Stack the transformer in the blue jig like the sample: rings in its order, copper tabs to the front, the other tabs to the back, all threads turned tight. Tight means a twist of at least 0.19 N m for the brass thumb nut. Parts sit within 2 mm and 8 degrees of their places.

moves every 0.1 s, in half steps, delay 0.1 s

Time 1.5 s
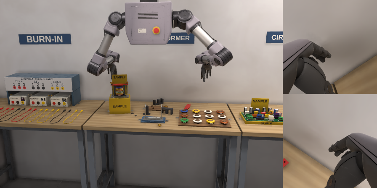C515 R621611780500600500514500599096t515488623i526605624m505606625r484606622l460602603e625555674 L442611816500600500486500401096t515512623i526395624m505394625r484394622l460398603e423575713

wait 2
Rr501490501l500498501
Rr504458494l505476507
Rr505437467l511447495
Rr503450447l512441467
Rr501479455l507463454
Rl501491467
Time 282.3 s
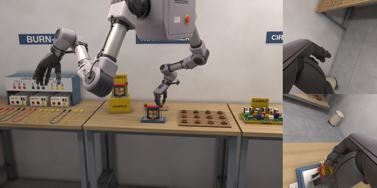C515 R534640712501600500418501442015t514530624i522561625m505559625r488543555l472540551e591552671 L397566560496595468579484442096t515512623i526395624m505394625r484394622l460398603e461554504

R499500498500536500500
R499500498500538500500
R499500498501538502500
R499500498501532502500
R499500498502522499500
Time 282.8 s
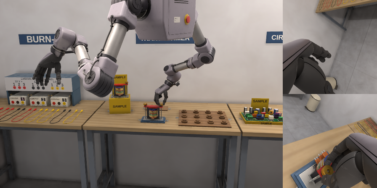C515 R534640712500600500403500475015t514530624i522561625m505560625r488543555l472540551e599550667 L397566560496595468579484442096t515512623i526395624m505394625r484394622l460398603e461554504

R499500498502512499500
hold
hold
R499500498500502500500
R499500498500510500500
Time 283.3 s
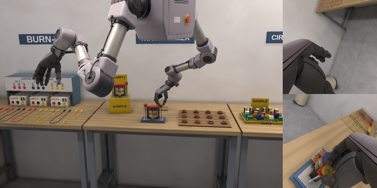C515 R534640712500600500401500486015t514530624i522562625m505560625r488543555l472540551e601549665 L397566560496595468579484442096t515512623i526395624m505394625r484394622l460398603e461554504

R499500498500518500500t507533486i499483493m500487494
R499500498500528500500
R499500498500536500500
R499500498502538499500
R498500497502538499500
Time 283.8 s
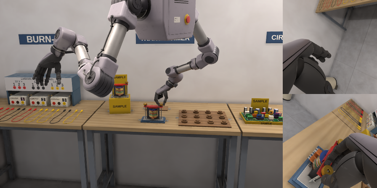C515 R534640712500600500400500503015t514530624i522562625m505560625r488543555l472540551e603549661 L397566560496595468579484442096t515512623i526395624m505394625r484394622l460398603e461554504

R498500497501538502500
R499500498501540502500
R499500498500538500500
R496500498502538499500
R496500498502538499500
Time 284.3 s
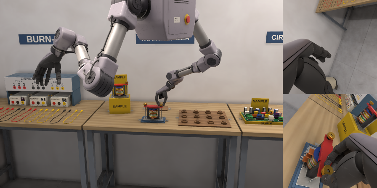C515 R534640712500600500409500542015t514531624i522562625m505560625r488543555l472540551e604552651 L397566560496595468579484442096t515512623i526395624m505394625r484394622l460398603e461554504

R496500498500540500500
R497500499500540500500
R497500499502538499500
R497500499502538499500
R496500498502538499500
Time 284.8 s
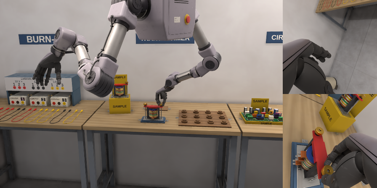C515 R534640712500600500430501572015t514531624i522562625m505560625r488543555l472540551e600557641 L397566560496595468579484442096t515512623i526395624m505394625r484394622l460398603e461554504

R497500499502538499500
R497500499500540500500
R497500499500538500500
R497500499502538499500
R497500499502540499500
